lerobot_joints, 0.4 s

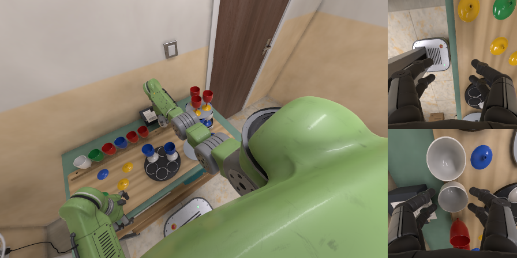R joints -1 42 24 29 141 116 -31, 667 -186 938, 0 0 -100, -99 12 0, 65, tips 18 -40 147, 18 41 147, -18 41 147, -18 -41 147. L joints -4 -64 72 104 122 146 -62, 287 183 960, 0 0 -100, 99 -12 0, 73, tips 18 44 147, 18 -44 146, -18 -45 147, -18 44 146. Torso joints 779. Base. Camera 92 -41 1615, 47 -33 -82, -57 -82 0
{"right_j1.pos": -1.0, "right_j2.pos": 41.5, "right_j3.pos": 24.0, "right_j4.pos": 28.9, "right_j5.pos": 141.4, "right_j6.pos": 116.1, "right_j7.pos": -30.8, "right_grip.pos": 52, "right_thumb_x.pos": 18.3, "right_thumb_y.pos": -40.2, "right_thumb_z.pos": 146.8, "right_index_x.pos": 18.4, "right_index_y.pos": 40.8, "right_index_z.pos": 146.7, "right_middle_x.pos": -18.4, "right_middle_y.pos": 40.5, "right_middle_z.pos": 146.7, "right_ring_x.pos": -18.4, "right_ring_y.pos": -41.4, "right_ring_z.pos": 147.0, "left_j1.pos": -3.9, "left_j2.pos": -64.2, "left_j3.pos": 72.3, "left_j4.pos": 103.9, "left_j5.pos": 121.6, "left_j6.pos": 145.9, "left_j7.pos": -61.7, "left_grip.pos": 58, "left_thumb_x.pos": 18.3, "left_thumb_y.pos": 44.1, "left_thumb_z.pos": 146.9, "left_index_x.pos": 18.4, "left_index_y.pos": -44.4, "left_index_z.pos": 146.2, "left_middle_x.pos": -18.4, "left_middle_y.pos": -44.5, "left_middle_z.pos": 146.8, "left_ring_x.pos": -18.4, "left_ring_y.pos": 44.4, "left_ring_z.pos": 146.0, "t1.pos": 779.5, "forward.pos": 0.0, "left.pos": 0.0, "turn_left.pos": 0.0}

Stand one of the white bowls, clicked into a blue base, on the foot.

{"right_j1.pos": -1.1, "right_j2.pos": 42.1, "right_j3.pos": 21.8, "right_j4.pos": 28.9, "right_j5.pos": 142.7, "right_j6.pos": 113.6, "right_j7.pos": -29.4, "right_grip.pos": 41, "right_thumb_x.pos": 18.3, "right_thumb_y.pos": -32.5, "right_thumb_z.pos": 146.8, "right_index_x.pos": 18.4, "right_index_y.pos": 33.4, "right_index_z.pos": 146.7, "right_middle_x.pos": -18.4, "right_middle_y.pos": 33.1, "right_middle_z.pos": 146.8, "right_ring_x.pos": -18.4, "right_ring_y.pos": -33.8, "right_ring_z.pos": 147.0, "left_j1.pos": -3.9, "left_j2.pos": -64.3, "left_j3.pos": 72.3, "left_j4.pos": 103.9, "left_j5.pos": 121.6, "left_j6.pos": 145.9, "left_j7.pos": -61.7, "left_grip.pos": 58, "left_thumb_x.pos": 18.4, "left_thumb_y.pos": 44.1, "left_thumb_z.pos": 146.9, "left_index_x.pos": 18.4, "left_index_y.pos": -44.4, "left_index_z.pos": 146.2, "left_middle_x.pos": -18.4, "left_middle_y.pos": -44.4, "left_middle_z.pos": 146.9, "left_ring_x.pos": -18.4, "left_ring_y.pos": 44.1, "left_ring_z.pos": 146.1, "t1.pos": 779.5, "forward.pos": 0.0, "left.pos": -0.1, "turn_left.pos": 0.0}
